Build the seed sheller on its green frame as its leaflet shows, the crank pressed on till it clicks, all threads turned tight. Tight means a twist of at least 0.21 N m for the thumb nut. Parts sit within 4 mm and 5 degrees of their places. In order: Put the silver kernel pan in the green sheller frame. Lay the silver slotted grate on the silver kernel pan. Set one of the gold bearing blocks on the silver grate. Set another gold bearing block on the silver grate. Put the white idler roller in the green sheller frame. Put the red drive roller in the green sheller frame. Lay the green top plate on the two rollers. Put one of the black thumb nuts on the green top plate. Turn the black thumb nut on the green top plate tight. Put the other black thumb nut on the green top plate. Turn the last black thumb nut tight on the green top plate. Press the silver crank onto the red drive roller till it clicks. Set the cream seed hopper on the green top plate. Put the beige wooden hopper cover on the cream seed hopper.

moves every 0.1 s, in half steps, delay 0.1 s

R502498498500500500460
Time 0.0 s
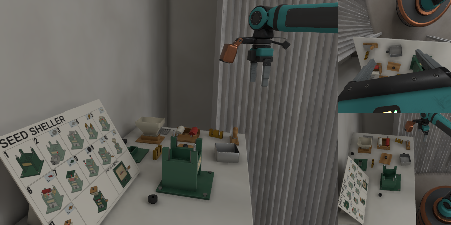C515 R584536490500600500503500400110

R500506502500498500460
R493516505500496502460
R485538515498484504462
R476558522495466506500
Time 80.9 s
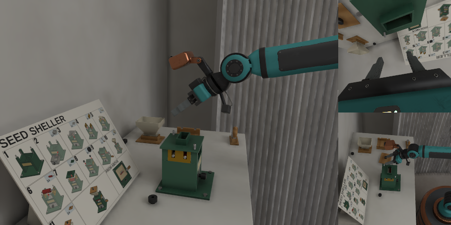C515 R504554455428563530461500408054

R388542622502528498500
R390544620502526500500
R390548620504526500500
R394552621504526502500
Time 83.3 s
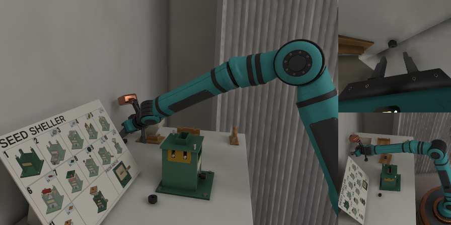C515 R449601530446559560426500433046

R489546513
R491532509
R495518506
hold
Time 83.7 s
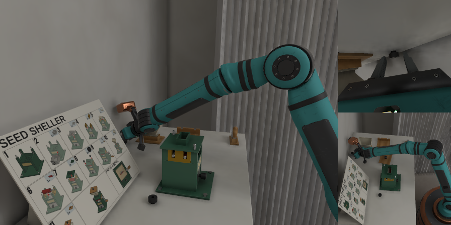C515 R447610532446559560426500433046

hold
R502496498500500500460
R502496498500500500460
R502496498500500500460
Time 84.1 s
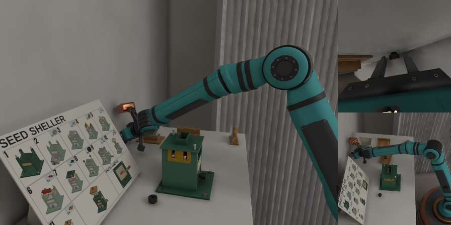C515 R447610533446559560426500433035

R502496498500500500473
hold
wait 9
R502482496
R503464494
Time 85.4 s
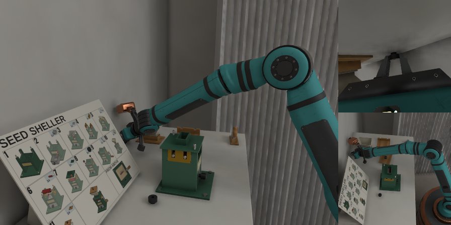C515 R447610533446559560426500433026

R506430478502498500500
R512404461500496500500
R520382436500490500500
R530374416500486500500
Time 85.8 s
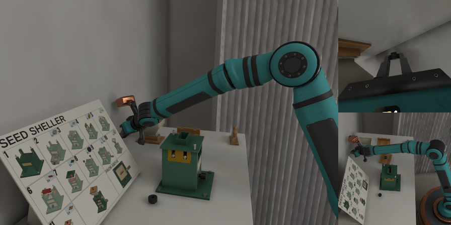C515 R448600529445559560426500432026

R541376401500482500500
R552384392500482500500
R565396388500482500500
R577406387500482500500
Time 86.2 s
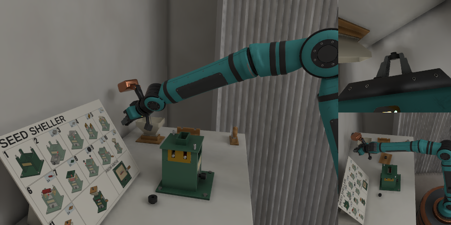C515 R454580514440559554433500426026

R589414388498480500500
R595422388498480500500
R601428389498480500500
R605434387500482500500
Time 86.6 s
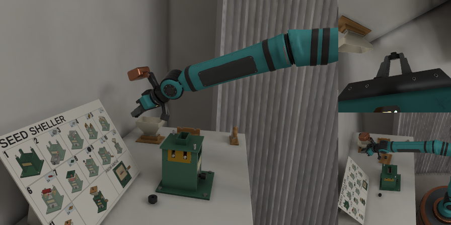C515 R468567496434559548441500419026

R609438388500482500500
R611446386498482500500
R613462386498480500500
R613484386498482500500
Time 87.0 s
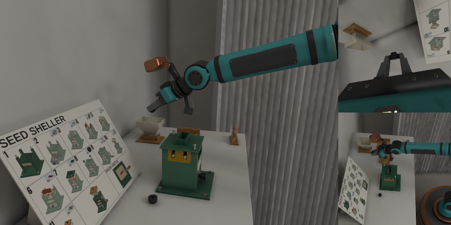C515 R485557477430558541450500414026

R600520401500484500500
R580552421
R551566451498494498500
R527558474
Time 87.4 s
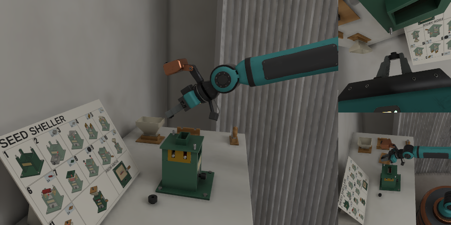C515 R501560462426558535457500410026

R511536489
hold
hold
hold
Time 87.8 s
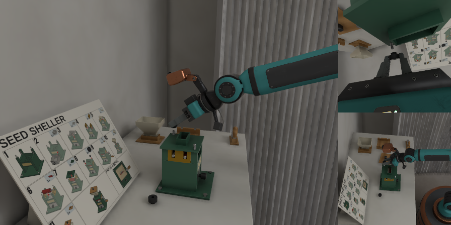C515 R503567460427559534458499409026

R502498500
hold
R502500500
R502504500502500502500
R502508500
R502512500
R502512500
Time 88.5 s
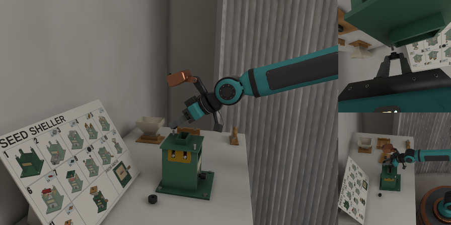C515 R503568460426558534458500409026

R502514500
R502516500
R502516500
R502514498
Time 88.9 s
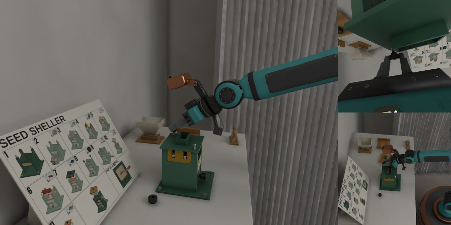C515 R503571460426558534458500409026

hold
hold
hold
R502500500500498500510
R502500500500498500509
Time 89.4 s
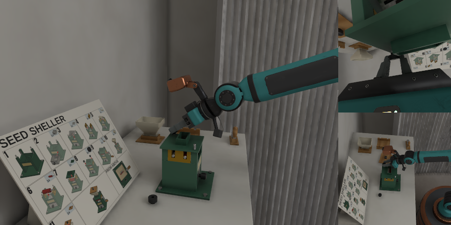C515 R503572460426558534458500409026

hold
hold
R506490497
R511478495
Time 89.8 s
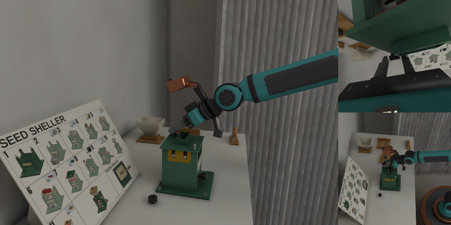C515 R503572460426558534458500409035

R517466492504496496500
R519462492513488487500
R519466492525476474500
R517476494534464463500
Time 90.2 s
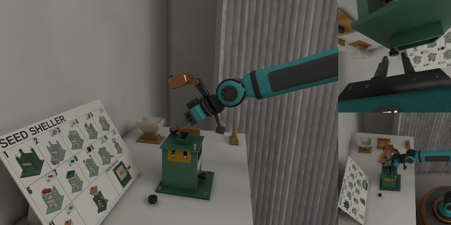C515 R505568459427559534460503408035

R513482493538454457500
R511488495539450453500
R509486495539446453500
R508486497539444453500
